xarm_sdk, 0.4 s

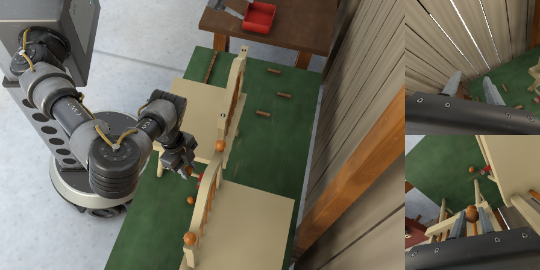R 439 -399 333, 26 -18 -95, 57 82 0, 28. L 635 141 482, 87 -27 -42, -49 -59 -64, 50. Base. Camera 468 -892 1375, 1 51 -86, 100 -1 1
right.set_servo_cartesian([439.4, -399.4, 333.0, 179.8, 18.3, 145.1])
right.set_gripper_position(214)
left.set_servo_cartesian([635.1, 141.2, 482.1, -123.0, -40.0, -84.5])
left.set_gripper_position(388)
base.move(0.0, 0.0, 0.0)

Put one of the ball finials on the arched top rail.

right.set_servo_cartesian([451.2, -347.2, 427.7, 179.9, 18.0, 155.0])
right.set_gripper_position(0)
left.set_servo_cartesian([634.7, 141.2, 481.8, -123.0, -40.0, -84.5])
